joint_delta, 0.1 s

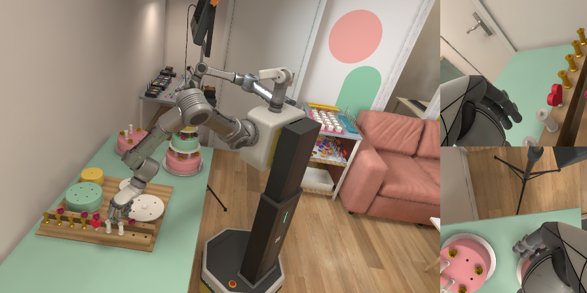R joints 88 36 -67 63 -71 75 -42, 703 72 340, 7 91 -41, -3 -41 -91, 104, tips 9 -10 133, 25 112 135, 6 113 135, -11 113 131. L joints 23 131 -83 110 -121 37 -59, 177 760 145, 0 4 -100, 9 -99 -4, 35, tips 14 -25 134, 26 -76 136, 6 -76 135, -11 -43 71. Torso joints 730. Base. Camera -629 1175 1027, 56 -66 -50, -70 -70 15

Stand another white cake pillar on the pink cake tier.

R500499500499500500500500t500500500i500500500r500500500 L500481495496478505523500t500500500i499500500m500501500r500500500 B500500500
